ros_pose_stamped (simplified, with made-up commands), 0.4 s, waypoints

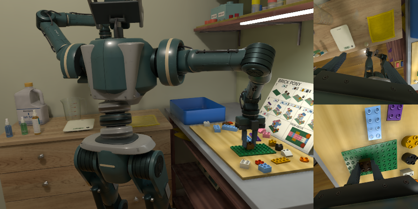R 175 -505 44, -1 0 -100, 43 -90 0, 30. L 380 260 401, 0 0 -100, 0 -100 0, 110. Base. Camera -897 -471 465, 92 32 -23, 32 -95 -4
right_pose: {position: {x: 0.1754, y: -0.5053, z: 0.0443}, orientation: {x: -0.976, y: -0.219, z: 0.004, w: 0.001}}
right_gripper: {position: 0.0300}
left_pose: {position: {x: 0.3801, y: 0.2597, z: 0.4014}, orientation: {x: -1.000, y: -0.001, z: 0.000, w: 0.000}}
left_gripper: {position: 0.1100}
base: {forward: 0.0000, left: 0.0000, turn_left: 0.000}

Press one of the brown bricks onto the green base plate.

right_pose: {position: {x: 0.1757, y: -0.5052, z: 0.0387}, orientation: {x: -0.976, y: -0.219, z: 0.004, w: 0.001}}
right_gripper: {position: 0.0000}
left_pose: {position: {x: 0.3802, y: 0.2597, z: 0.4018}, orientation: {x: -1.000, y: 0.000, z: 0.000, w: 0.000}}
base: {forward: -0.0001, left: -0.0001, turn_left: 0.000}
